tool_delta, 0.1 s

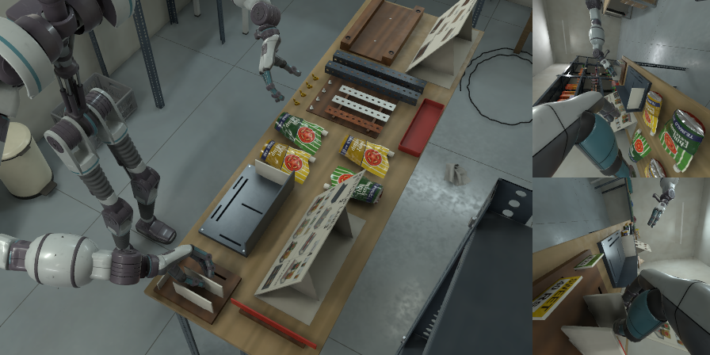R -202 1437 687, 65 70 -29, 50 -10 86, 14, tips 22 42 154, 29 77 154, 6 75 155. L 63 1292 1358, 66 65 -38, 50 1 87, 119, tips 21 14 152, 30 -130 154, 6 -130 154. Base. Camera 1499, -1 81 59, 100 1 0

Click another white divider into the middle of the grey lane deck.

R500498500500500500492t500505500i500496500m500495500 L500500500i500500500m500500500 B500500500
